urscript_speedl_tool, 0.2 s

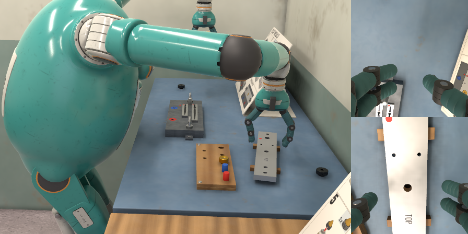R 268 468 1126, 0 100 1, 98 0 -19, 75, tips 0 -47 145, 12 45 147, -12 45 147. L 113 331 1698, 1 100 0, 100 -1 7, 30, tips 0 24 145, 12 -22 147, -12 -22 147. Base. Camera 533, 1 34 94, 100 -2 0

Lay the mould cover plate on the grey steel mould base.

speedl(in_tool([-0.002, -0.001, 0.011, 0.00, 0.00, 0.00]), a=5) # right
rq_move(103) # right
set_thumb([0.000, 0.000, 0.000]) # right
set_index([0.000, 0.000, 0.000]) # right
set_middle([0.000, 0.000, 0.000]) # right
speedl(in_tool([0.000, 0.000, 0.000, 0.00, 0.00, 0.00]), a=5) # left
rq_move(194) # left
set_thumb([0.000, 0.000, 0.000]) # left
set_index([0.000, 0.000, 0.000]) # left
set_middle([0.000, 0.000, 0.000]) # left
set_base([0.000, 0.000, 0.00])
